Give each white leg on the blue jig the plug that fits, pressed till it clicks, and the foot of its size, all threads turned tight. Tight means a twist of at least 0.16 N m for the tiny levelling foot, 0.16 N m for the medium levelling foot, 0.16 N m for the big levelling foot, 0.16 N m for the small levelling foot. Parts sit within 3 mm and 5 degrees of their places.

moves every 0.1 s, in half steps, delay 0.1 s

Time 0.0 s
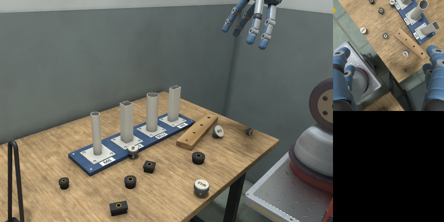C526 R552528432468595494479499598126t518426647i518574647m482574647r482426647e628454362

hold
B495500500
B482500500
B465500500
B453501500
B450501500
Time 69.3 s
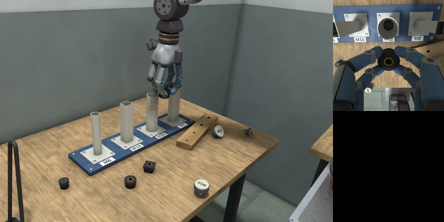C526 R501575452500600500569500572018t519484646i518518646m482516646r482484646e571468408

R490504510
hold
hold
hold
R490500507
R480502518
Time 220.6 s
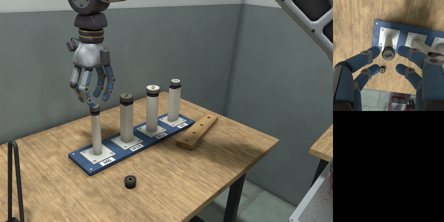C526 R456568420492600502553502585035t519475646i518526647m482524647r482474647e551478394

R544454487515482538500i500506500m500507500r500494500
R554456483516480536500
R562454483515478531500
R564456482513480517500
R564460482509482504500
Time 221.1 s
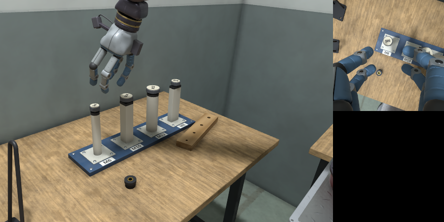C526 R469556416462592510536504593050t519467646i518533647m482532647r482467647e577459387

R553470484507486497500
R540478489504490498500
R519490494
hold
R500502500
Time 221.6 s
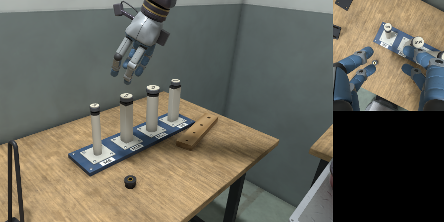C526 R479550414460591511528500596050t519467646i518533647m482533647r482467647e586454384

hold
hold
hold
hold
hold
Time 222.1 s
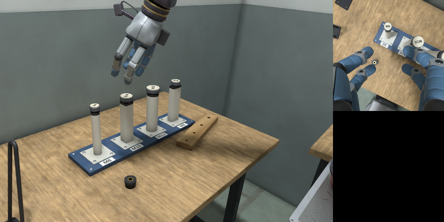C526 R479550414461591511528500596050t519467646i518533647m482533647r482467647e586454384

hold
hold
hold
hold
hold
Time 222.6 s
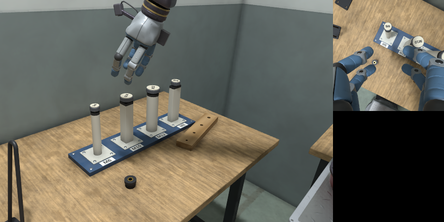C526 R479550414461591511528500596050t519467646i518533647m482533647r482467647e586454384

done
